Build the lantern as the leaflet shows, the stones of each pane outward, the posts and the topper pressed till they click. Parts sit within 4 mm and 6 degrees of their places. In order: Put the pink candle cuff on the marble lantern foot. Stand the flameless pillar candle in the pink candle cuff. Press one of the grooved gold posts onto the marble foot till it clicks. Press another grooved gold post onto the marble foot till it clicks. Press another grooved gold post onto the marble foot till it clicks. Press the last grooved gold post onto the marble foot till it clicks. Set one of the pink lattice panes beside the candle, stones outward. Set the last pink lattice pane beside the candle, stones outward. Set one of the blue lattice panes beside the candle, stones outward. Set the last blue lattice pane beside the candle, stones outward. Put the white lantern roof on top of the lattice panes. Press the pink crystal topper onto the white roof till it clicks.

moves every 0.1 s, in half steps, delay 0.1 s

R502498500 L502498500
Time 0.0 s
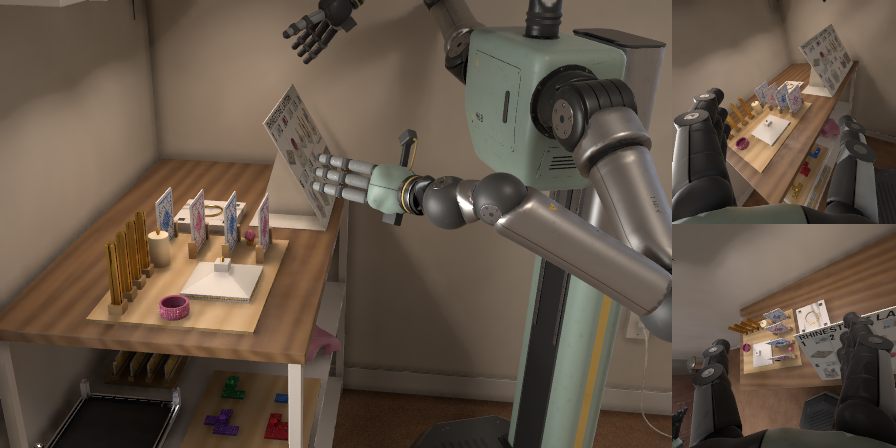C524 R480568664424563485518543588126t500425645i523574647m500574647r477574647e571549732 L511605535445517582581535547126t500576645i523426647m500426647r477426647e620621462

B501501504
B505505513
B510510525
B516515537
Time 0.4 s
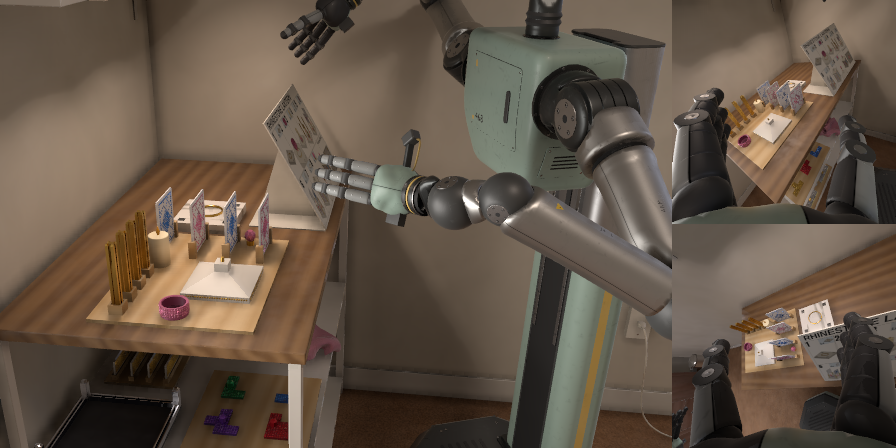C524 R477568660424563482515543589126t500425645i523574647m500574647r477574647e569549730 L512604531443517580580536549126t500576645i523426647m500426647r477426647e621621461

B520519548
L500502494 B523523558
B525526565
B528528571
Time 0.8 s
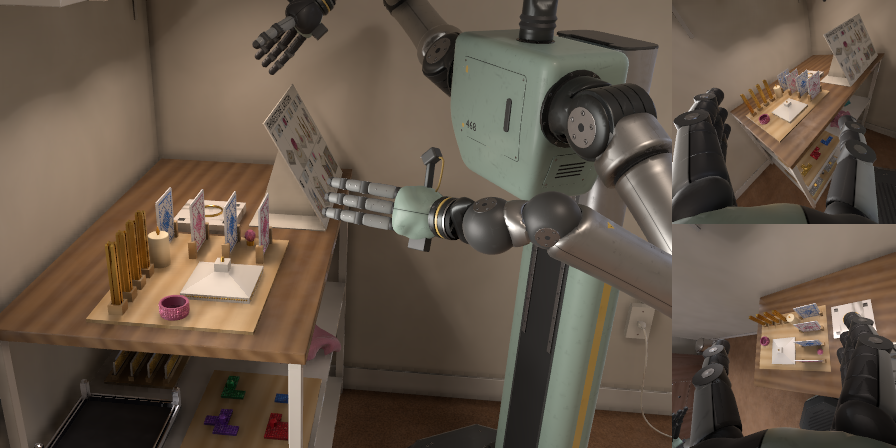C524 R462569627428563471501543590126t500425645i523574647m500574647r477574647e544549713 L516605505431517571571535561126t500576645i523426647m500426647r477426647e634621454

B529529574
B529530576
B528530575
B527528570
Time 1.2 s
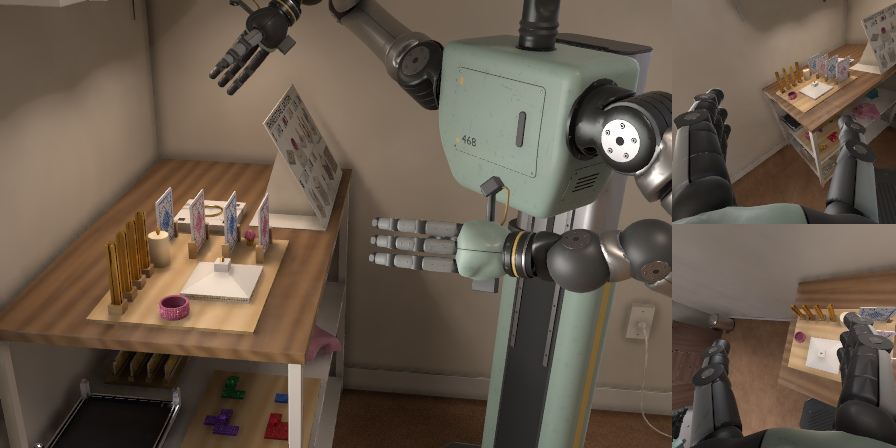C524 R450569576436563455481543588126t500425645i523574647m500574647r477574647e511549679 L530605470417517553555535575126t500576645i523426647m500426647r477426647e657621447

R507496505 B525526566
B523523559
B519519550
B515515538
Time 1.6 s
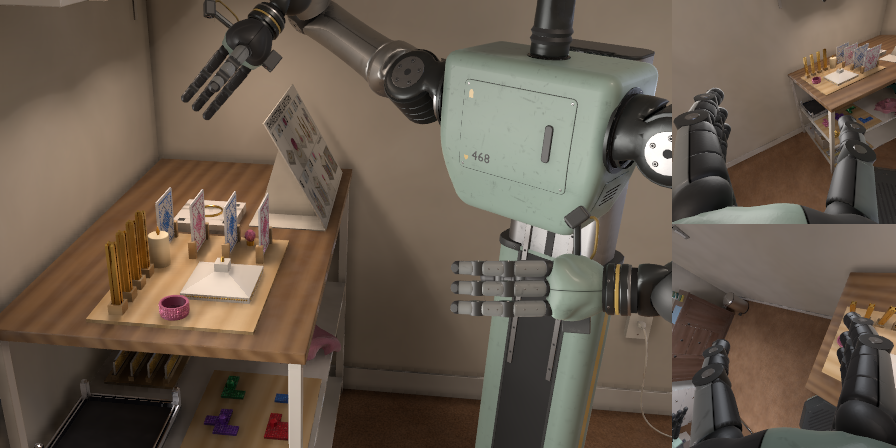C524 R450568532446563444464543583126t500425645i523574647m500574647r477574647e488549644 L549605443408517536540535585126t500576645i523426647m500426647r477426647e678621446

B511511527
B506505514
hold
hold
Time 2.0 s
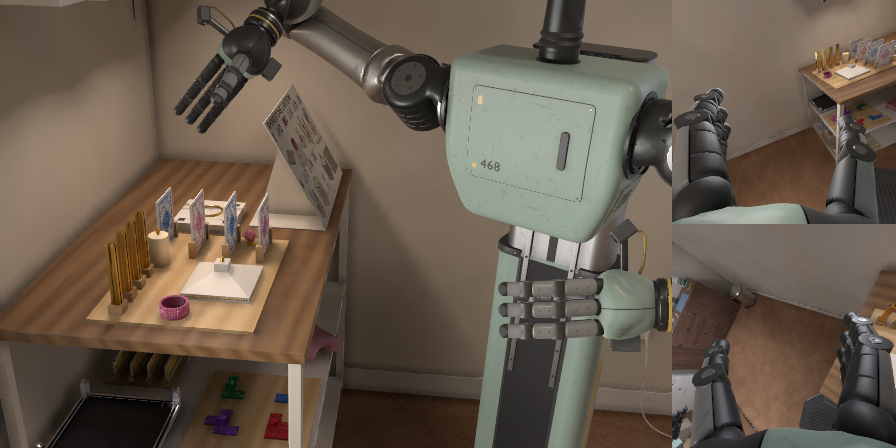C524 R452568516450563441459543580126t500425645i523574647m500574647r477574647e481549627 L557605434406516530534535587126t500576645i523426647m500426647r477426647e687621446

hold
hold
hold
hold
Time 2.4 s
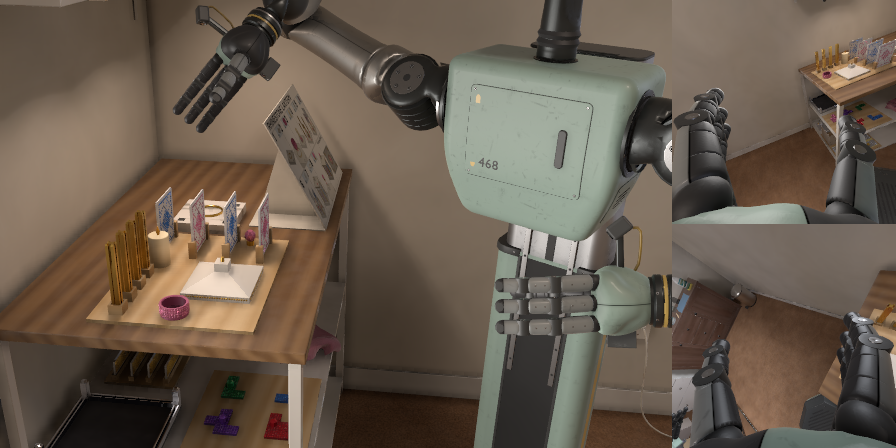C524 R451568517450563440459543580126t500425645i523574647m500574647r477574647e481549627 L556604435406517530534535587126t500576645i523426647m500426647r477426647e687621446

hold
hold
E498500
E484500
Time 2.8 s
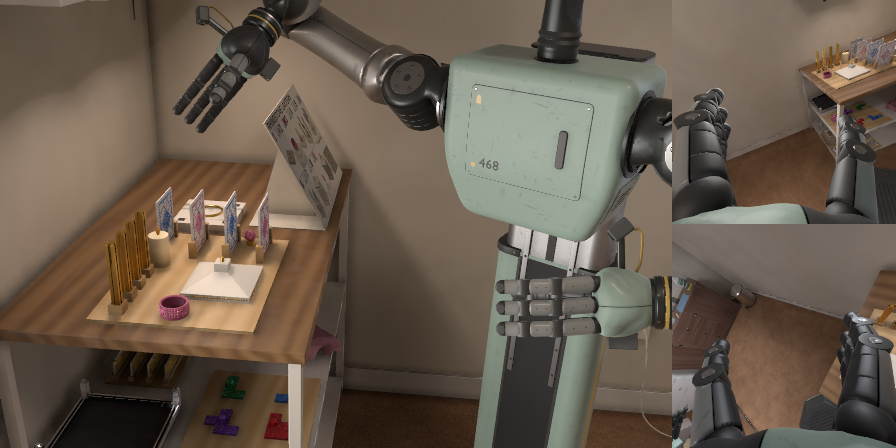C524 R451568517450563441459543580126t500425645i523574647m500574647r477574647e481549627 L557604435406517530534535587126t500576645i523426647m500426647r477426647e687621446

E457500
E424500
E393500
E370500
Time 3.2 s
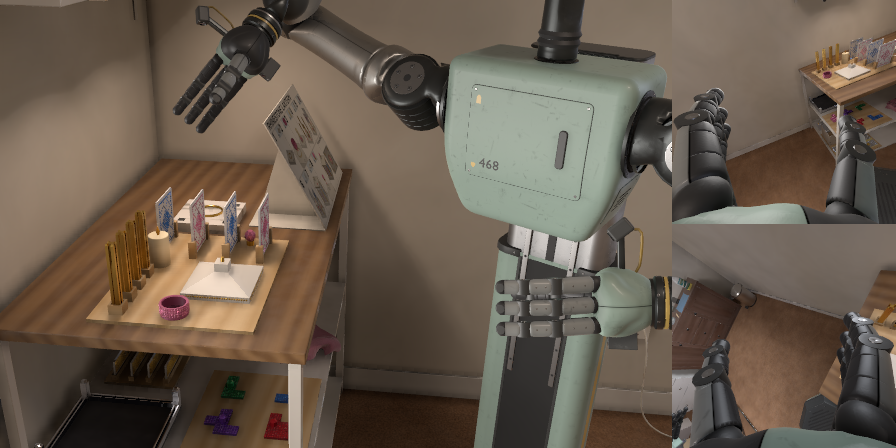C524 R451568517450563441459543580126t500425645i523574647m500574647r477574647e481549627 L557605435406517530534535587126t500576645i523426647m500426647r477426647e687621446

E358500
E360499
E374499
E399500
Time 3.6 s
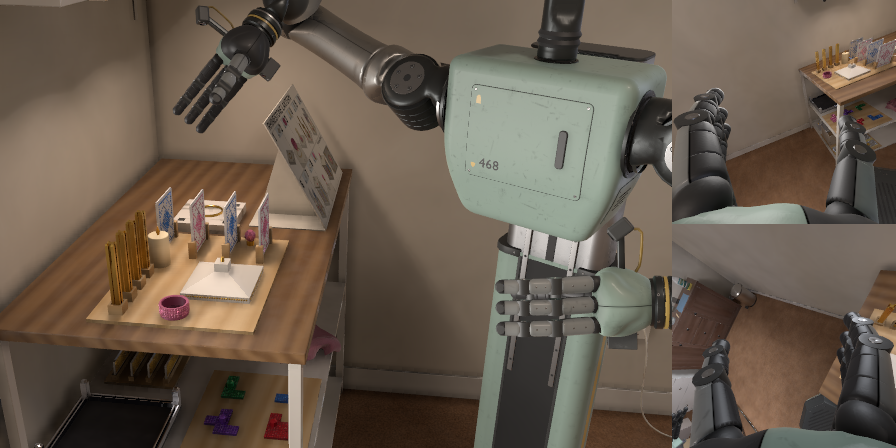C524 R451568517450563441459543580126t500425645i523574647m500574647r477574647e481549627 L557604435406517530534535587126t500576645i523426647m500426647r477426647e687621446

E433500
hold
hold
hold
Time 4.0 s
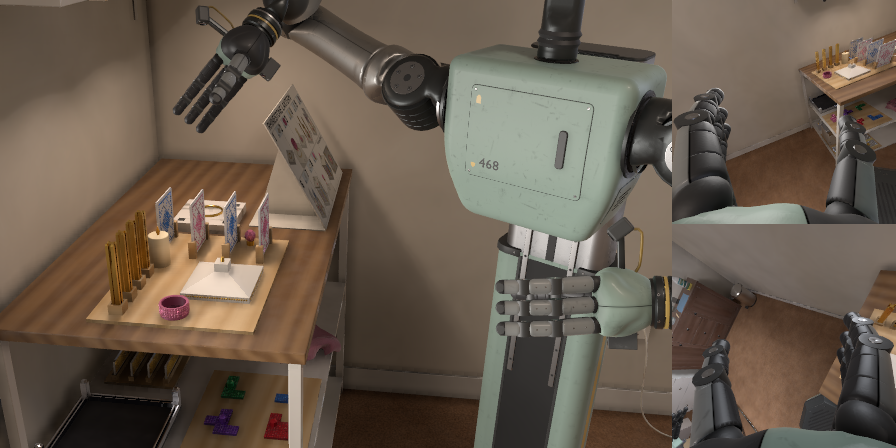C524 R451568517450563441459543580126t500425645i523574647m500574647r477574647e481549627 L557605435406517530534535587126t500576645i523426647m500426647r477426647e687621446

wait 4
Ri500503499r500503499
Ri500511495r500511495
Ri500520489r500520489
Ri500519489r500519489
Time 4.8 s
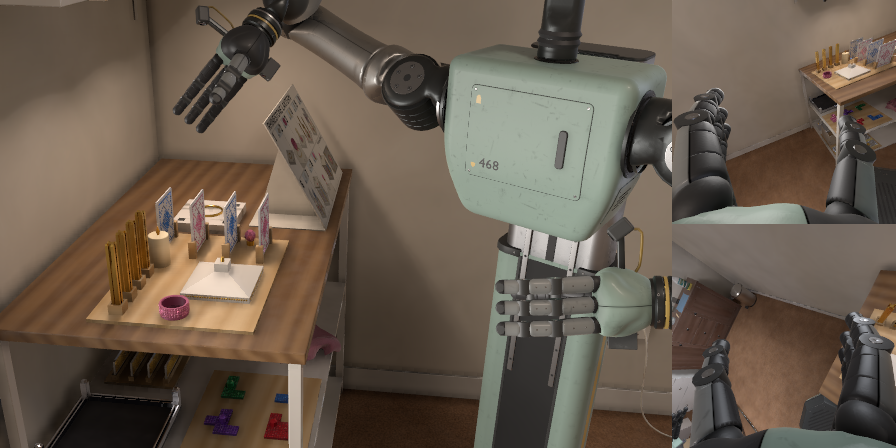C524 R451568517450563441459543580126t500425645i523577645m500574647r477577645e481549627 L557604435406517530534535587126t500576645i523426647m500426647r477426647e687621446

Ri500516489r500516489
Ri500511491r500511491
Ri500507494r500507494
hold
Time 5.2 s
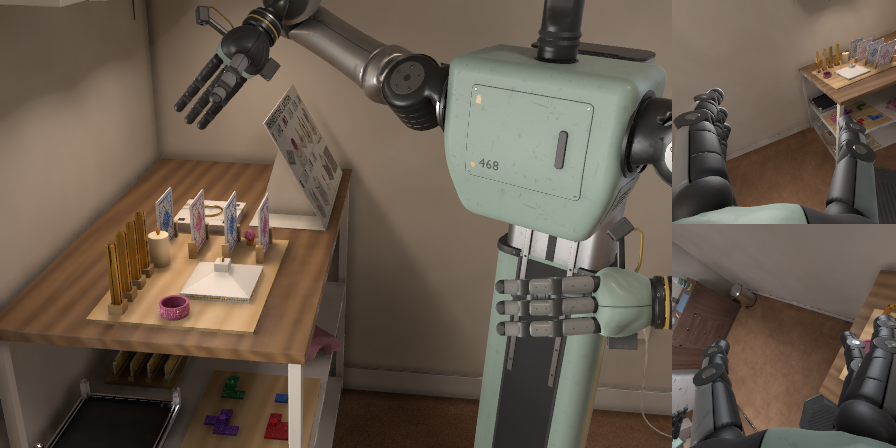C524 R451568517450563441459543580126t500424645i523597634m500574647r477597634e481549627 L557604435406517530534535587126t500576645i523426647m500426647r477426647e687621446

hold
R498506505t500504500m500496500e499508503
R491516512499502498500t500507500m500493500e500520509
R485528518494508489500t500510500m500491500e510522518
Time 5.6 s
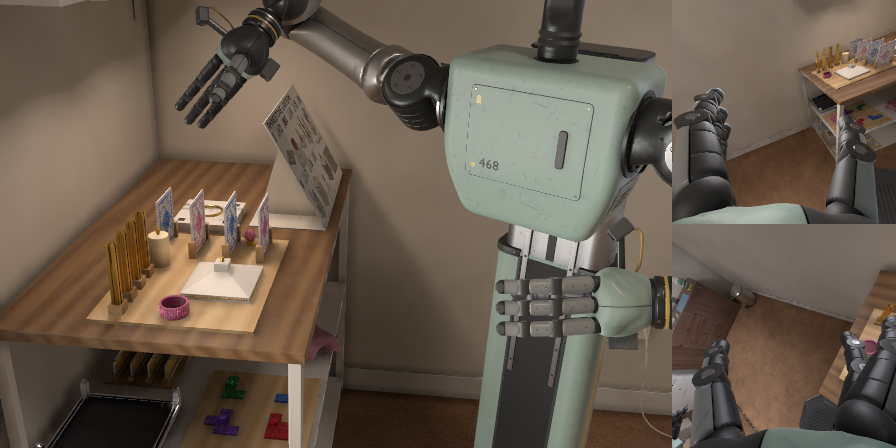C524 R451569517450563441459543580126t500425645i523602629m500572647r477602629e481550627 L557604435406517530534535587126t500576645i523426647m500426647r477426647e687621446

R479538521491516480500t500510500m500490500e522508524
R471548525487524468500t500509500m500490500e536494528
R465556528484532459500t500508499m500490499e531496524
R465560531484538454500t500506499m500489499e516508516
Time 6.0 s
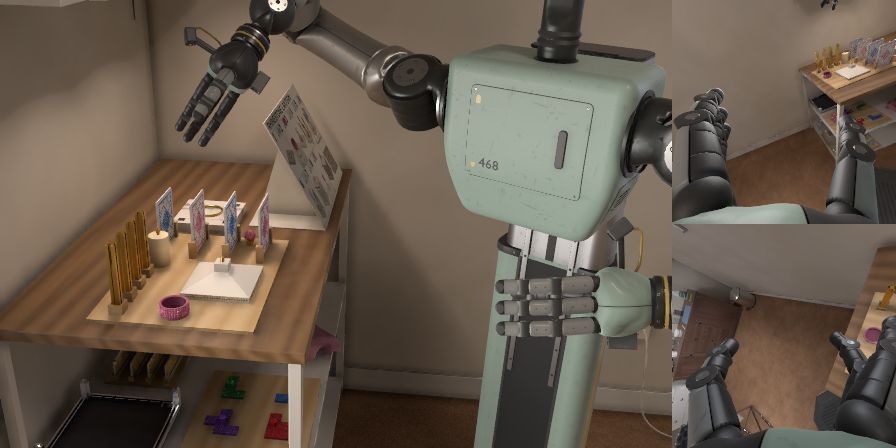C524 R446578521453566442475553581105t500437646i523602629m500560647r477602629e486552632 L557605435406517530534535587126t500576645i523426647m500426647r477426647e687621446

R464562529484542454500t500506500m500489500e507508508
R464564529484544454500t500507500m500495500
R468566529487544455500t500508500m500494500
R472568527488546457500t500509500
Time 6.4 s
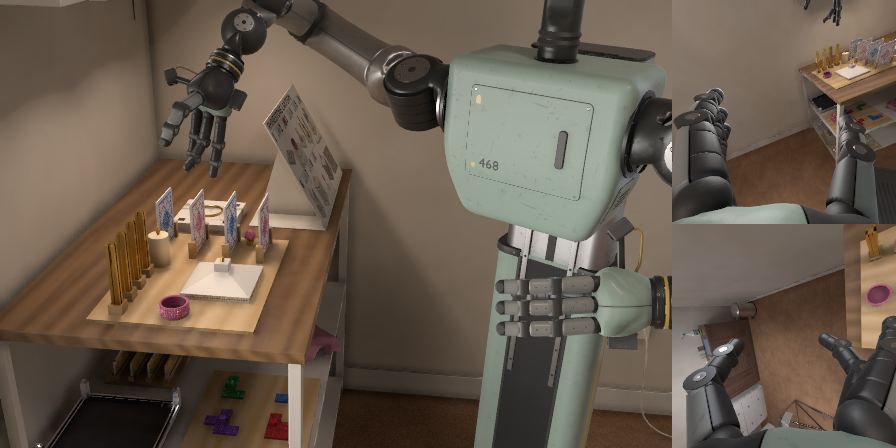C524 R437592528460574446521565573086t500444645i523602629m500548647r477602629e488553635 L557604435406517530534535587126t500576645i523426647m500426647r477426647e687621446

R475568525489548456500t500501500m500498500
R479570525490548457500t500504500i500498502m500488499r500498502
R481572524492548461500t500499499i500501500m500499500r500501500
R483572523493550463500t500502499
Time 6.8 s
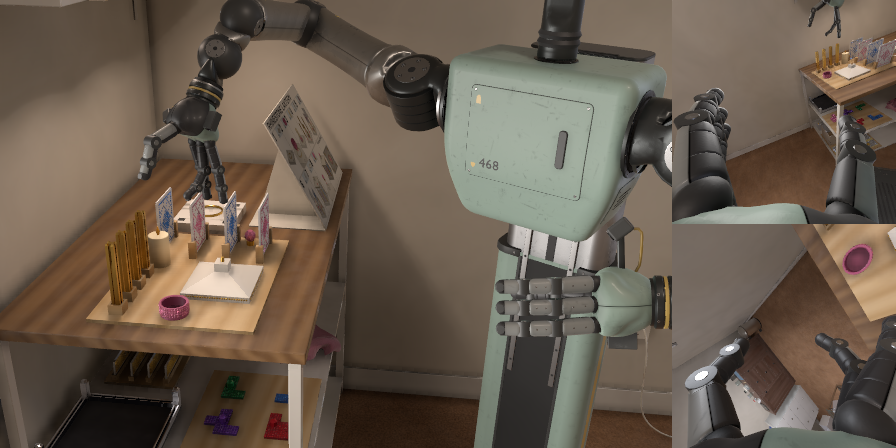C524 R432608533468582452565556552075t500449645i523602629m500542646r477602629e487554634 L557604435406517530534535587126t500576645i523426647m500426647r477426647e687621446

R487572521493552463500t500501500m500502501
R490572519496552463500t500504500m500502500
R494572517497554465500
R496570514498554467500
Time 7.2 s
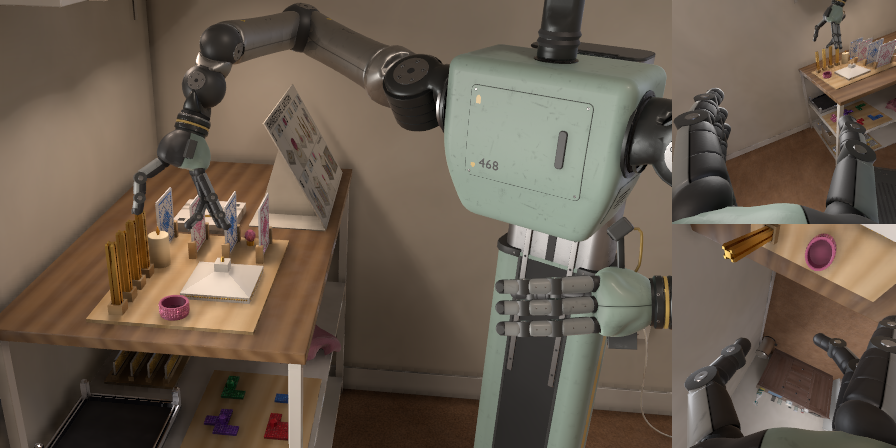C524 R428622538474587457590538522074t500451645i523602630m500542647r477602630e483557632 L557604435406517530534535587126t500576645i523426647m500426647r477426647e687621446

R500570512499556469500m500501500
R501570511500556470500
R503570510501556472500
R503566510503548476500
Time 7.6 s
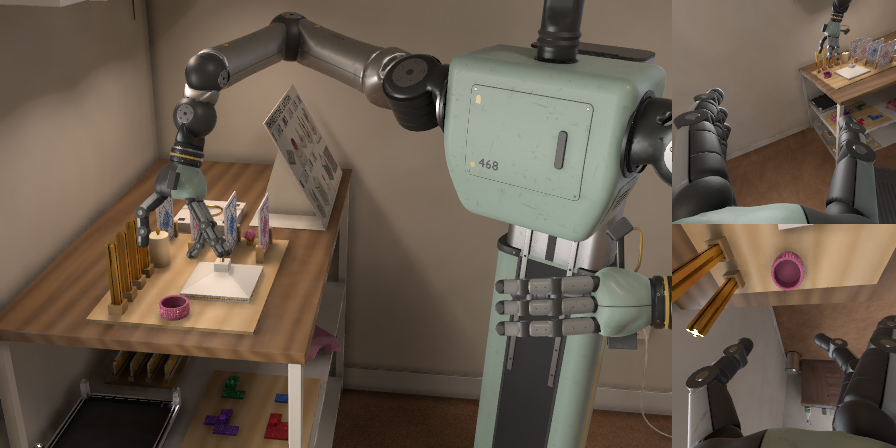C524 R427641541481592466597511477072t500454645i523601631m500544646r477601631e478561628 L557604435406517530534535587126t500576645i523426647m500426647r477426647e687621446

R502562508504540482500
R503550505501526490500
R502538504500512496500
R503522501
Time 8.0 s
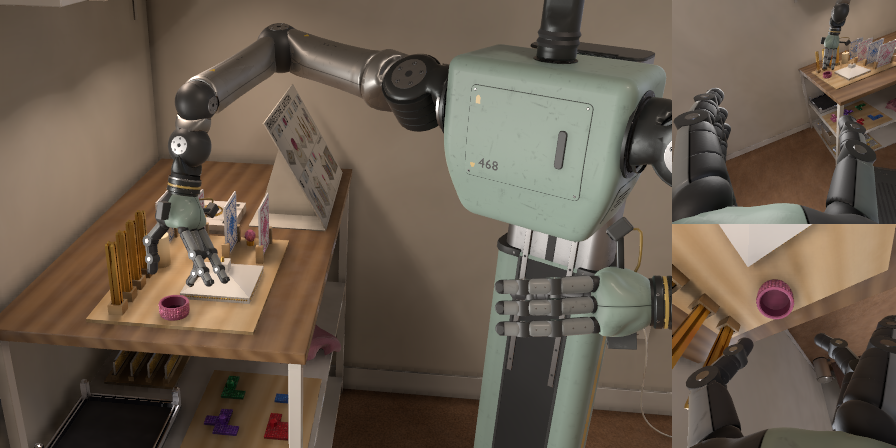C524 R427654542485595472586499449072t500454645i523601631m500544646r477601631e474566624 L556605435406517530534535587126t500576645i523426647m500426647r477426647e687621446

R503508501
R503502501
hold
hold
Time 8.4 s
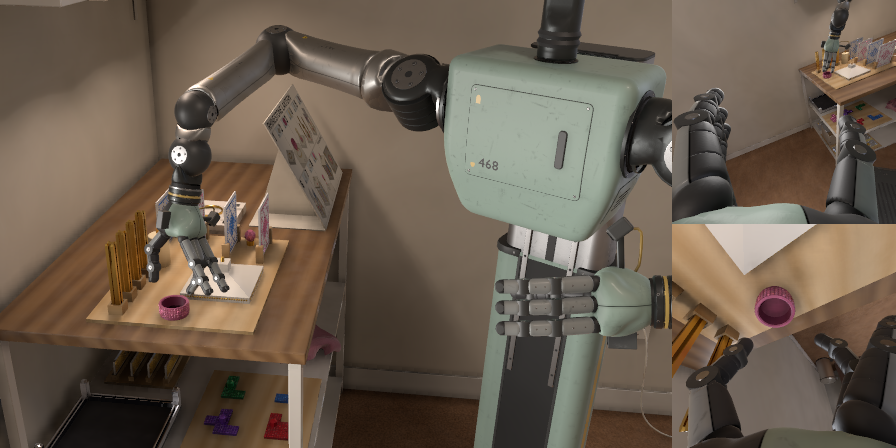C524 R427658543485595473585498448072t500454645i523601631m500544646r477601631e473566624 L557604435406517530534535587126t500576645i523426647m500426647r477426647e687621446

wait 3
R503496501
hold
R503496501
hold
hold
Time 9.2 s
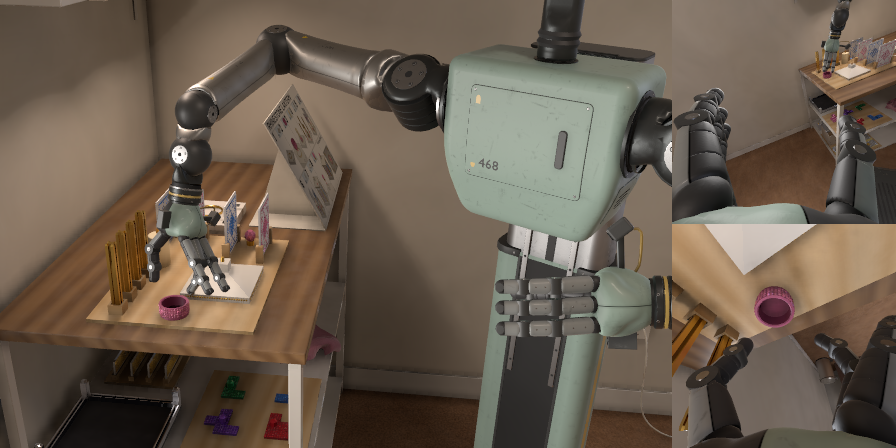C524 R428658543485595473585498448072t500454645i523601631m500544646r477601631e473566624 L557604435406517530534535587126t500576645i523426647m500426647r477426647e687621446

R501512506500502500500
R500526512500504500500
R497538515
R497546515501504502500t500502500m500498500
R499542510t500505500m500495500
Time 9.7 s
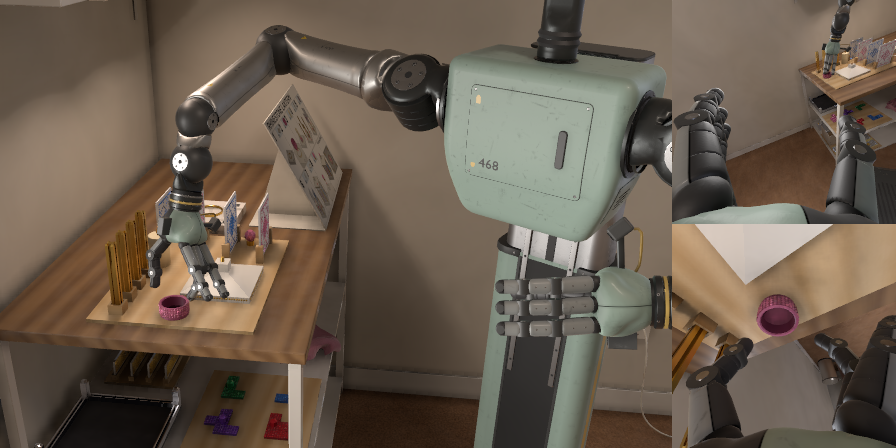C524 R427663545485595473584498446072t500454645i523601631m500544646r477601631e473567623 L557604435406517530534535587126t500576645i523426647m500426647r477426647e687621446

R502532504t500508500m500491500
R501516502500500500500t500511500m500489500
Rt500502500m500497500
Rt500510499i500499500m500486498r500499500
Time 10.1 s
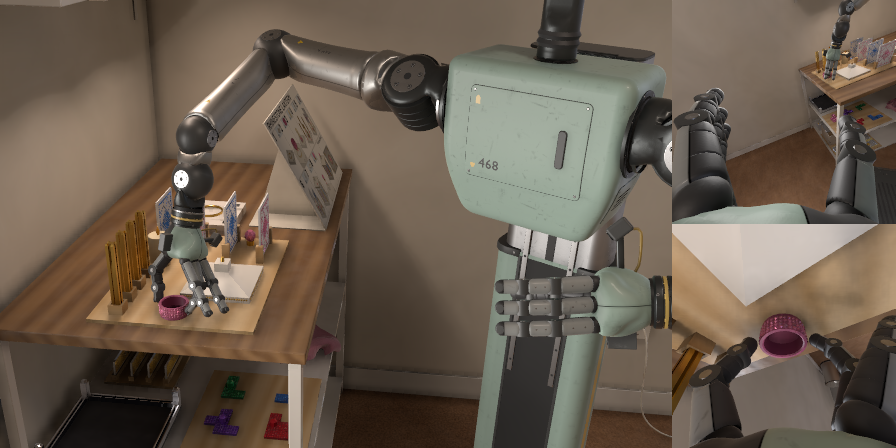C524 R427670546484595474584499445061t500459645i523601631m500537646r477601631e472568622 L556604435406517530534535587126t500576645i523426647m500426647r477426647e687621446

Rt500504500i500501499m500493499r500501499
Rt500514498i500499500m500480496r500499500
Rt500522495i500498502m500469490r500498502
Rt500525493i500495504m500466487r500495504
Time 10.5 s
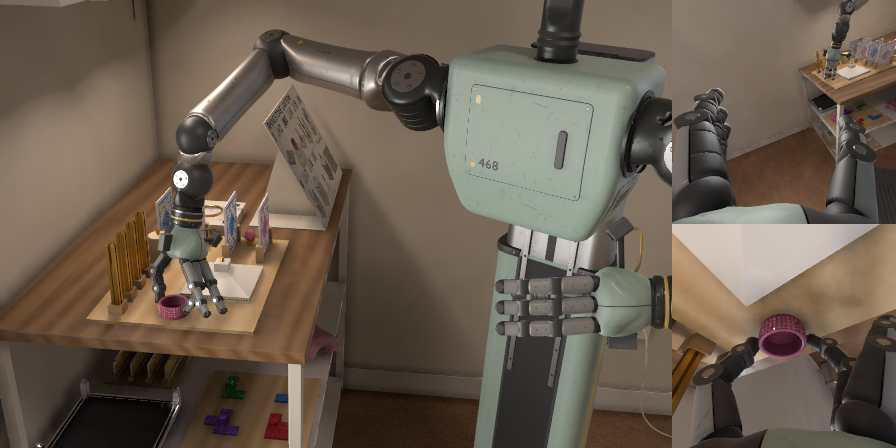C524 R427670546484595474584499445051t500463645i523598634m500532646r477598634e472568622 L556604435406517530534535587126t500576645i523426647m500426647r477426647e687621446

Rt500526493i500495504m500465487r500495504
Rt500525493i500495504r500495504
Rt500524494i500496503m500466488r500496503
R503496501t500523494i500497502m500468489r500497502
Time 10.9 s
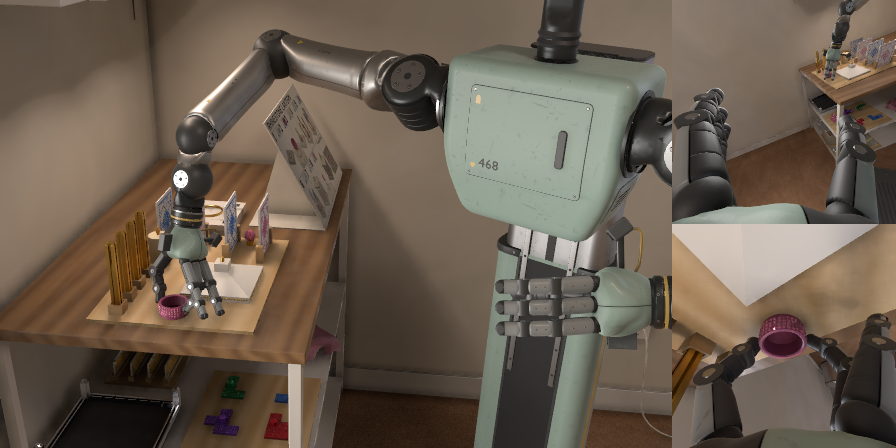C524 R427670546484595474584499445049t500464645i523592638m500531646r477592638e472568622 L556604435406517530534535587126t500576645i523426647m500426647r477426647e687621446

R503484501t500522494
R502466504500502500500i500498501r500498501
R500446516500508500500i500498501m500469490r500498501
R499430532502516499500i500497502r500497502e525472525
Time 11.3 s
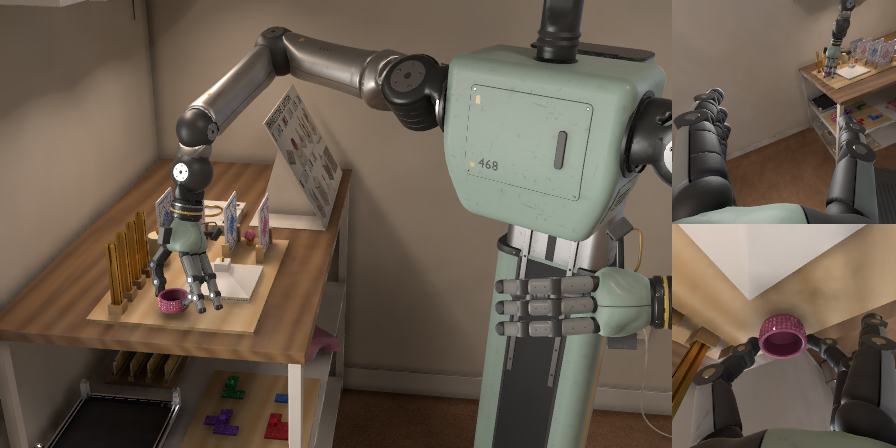C524 R427665547484595474583499444049t500464645i523589640m500531646r477589640e473567623 L556605435406517530534535587126t500576645i523426647m500426647r477426647e687621446

R500428557502528499500i500496502r500496502e537466534
R498434574502538499500
R498438583502542499500
R499438585502544499500i500497501r500497501
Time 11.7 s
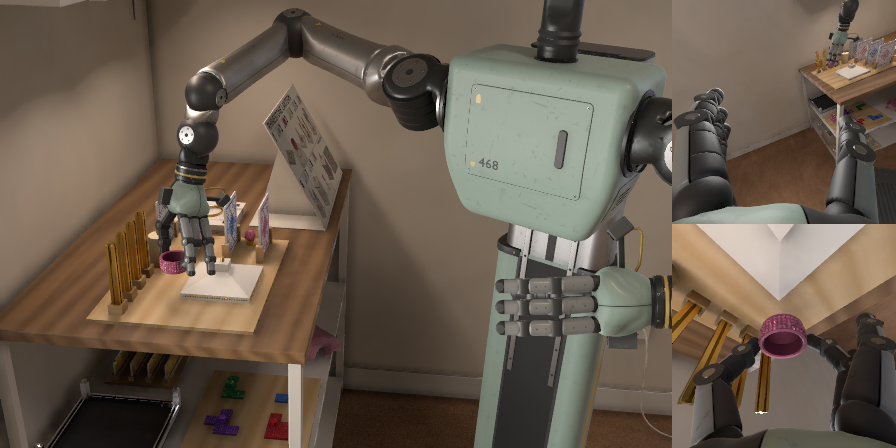C524 R426651560479595479568499426050t500465645i523584642m500532646r477584642e481559630 L557604435406517530534535587126t500576645i523426647m500426647r477426647e687621446

R498440588500544500500
R500444591500544500500i500496502r500496502
R501452593500546500500i500496502r500496502
R502458595500546500500
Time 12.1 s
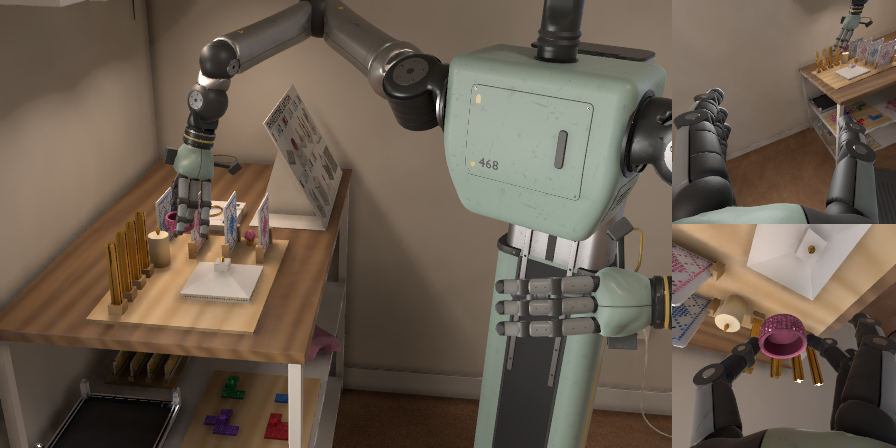C524 R426638580473595487539499408050t500465645i523581644m500532646r477581644e494549638 L557604435406517530534535587126t500576645i523426647m500426647r477426647e687621446

R504464598500546500500
R506468602500548500500e552484519
R510474602500548500500
R510480602500548500500
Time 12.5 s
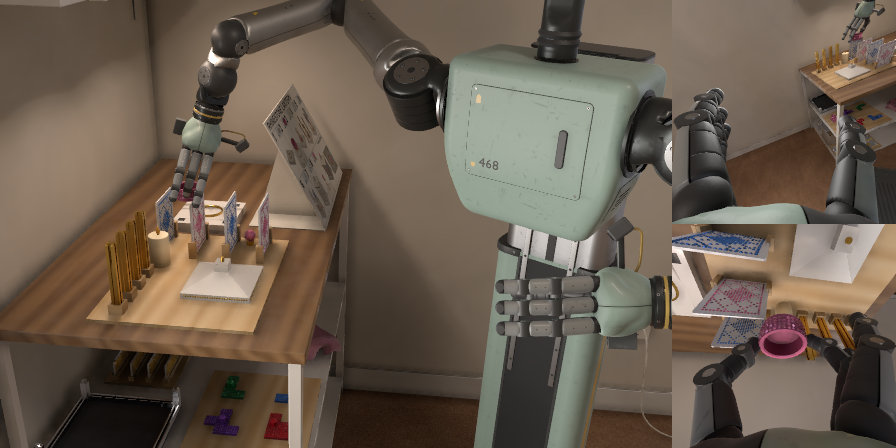C524 R427631601470595497504498400050t500465645i523578645m500532646r477578645e506544642 L557605435406517530534535587126t500576645i523426647m500426647r477426647e687621446

R508486603500548500500
R505490605500550500500
R503498605502552499500
R500506603502554499500
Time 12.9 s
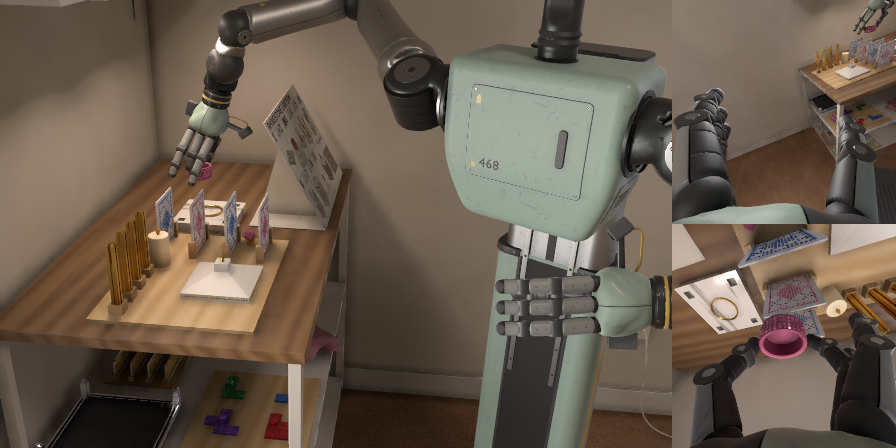C524 R428628624471595508467498406049t500465645i523578645m500532646r477578645e515541645 L557604435406517530534535587126t500576645i523426647m500426647r477426647e687621446

R493512604500558500500
R490520602500560500500
R489536593503556501500
R491552583503550501500
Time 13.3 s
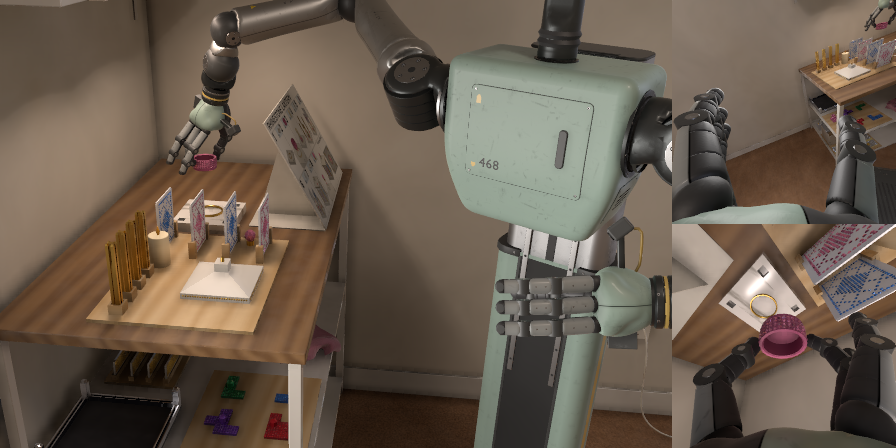C524 R427632647478596519430498429049t500465645i523578645m500532646r477578645e513542645 L557604435406517530534535587126t500576645i523426647m500426647r477426647e687621446

R492572564504540503500e467542502
R495588541504526503500
R497592520501512502500
R501584506501504502500
